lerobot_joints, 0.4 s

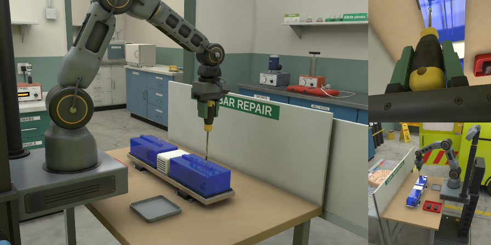R joints 10 17 106 0 57 81, 484 -73 271, 0 0 -100, -100 2 0, 33. Torso joints 581. Base. Camera -241 -951 513, 57 79 -23, 81 -58 2
{"j1.pos": 9.8, "j2.pos": 17.5, "j3.pos": 105.7, "j4.pos": 0.1, "j5.pos": 56.8, "j6.pos": 81.2, "grip.pos": 35, "t1.pos": 581.4, "forward.pos": 0.0, "left.pos": 0.0, "turn_left.pos": 0.0}

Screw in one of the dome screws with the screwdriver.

{"j1.pos": 9.6, "j2.pos": 17.3, "j3.pos": 105.9, "j4.pos": 0.1, "j5.pos": 56.8, "j6.pos": 26.6, "grip.pos": 17, "t1.pos": 581.5, "forward.pos": 0.2, "left.pos": 0.0, "turn_left.pos": 0.0}
